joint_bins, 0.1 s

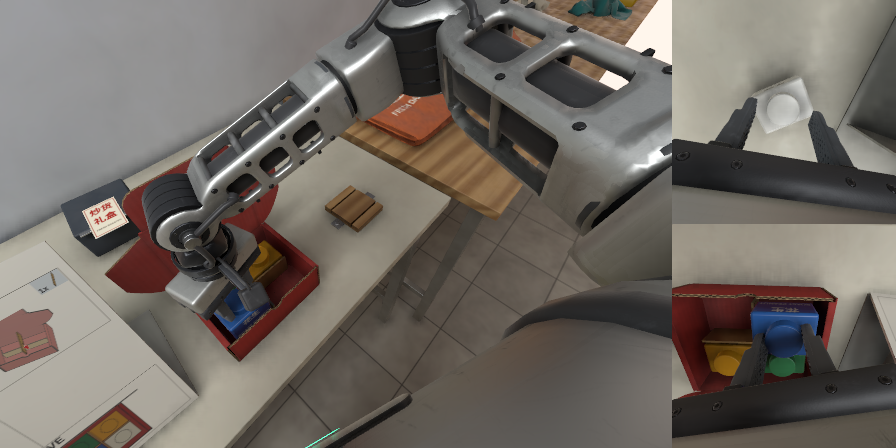R joints 92 8 -114 102 -93 66 -122, 347 19 95, 0 0 -100, -60 80 0, 39. L joints 94 64 -131 55 -51 60 -88, 452 534 79, 9 -19 -98, -91 -42 0, 60. Torso joints 464. Base. Head -26 52. Camera 108 -33 530, 55 -27 -79, -44 -90 0

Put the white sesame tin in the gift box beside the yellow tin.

123 127 125 125 123 126 129 1 119 127 136 125 126 127 127 138 130 128 128 128 128 128
